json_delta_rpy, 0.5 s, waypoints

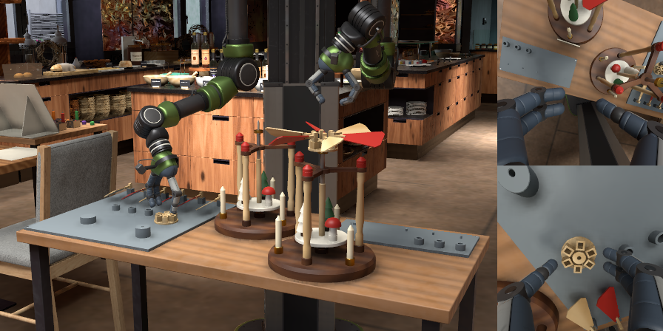R 320 -417 49, -4 -3 -100, -75 -66 5, 67, tips 0 -43 145, 12 42 146, -12 42 146. L 383 39 332, 14 -9 -99, -29 -96 4, 40, tips 0 29 129, 12 -28 131, -12 -28 130. Base. Camera 2119 -200 539, -98 1 -21, 1 100 -1

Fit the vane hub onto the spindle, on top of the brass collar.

{"right": {"position": {"x": 0.3, "y": -1.1, "z": -25.5}, "thumb": {"thumb_x": 0.0, "thumb_y": 0.0, "thumb_z": -0.3}, "index": {"index_x": 0.0, "index_y": 0.0, "index_z": -0.3}, "middle": {"middle_x": 0.0, "middle_y": 0.1, "middle_z": -0.1}}, "left": {"position": {"x": 0.1, "y": 0.0, "z": -0.1}, "thumb": {"thumb_x": 0.0, "thumb_y": -0.4, "thumb_z": -0.1}, "index": {"index_x": 0.0, "index_y": 0.0, "index_z": -0.1}, "middle": {"middle_x": 0.0, "middle_y": -0.1, "middle_z": -0.1}}, "base": {"forward": 0.0, "left": 0.1, "turn_left": 0.0}}
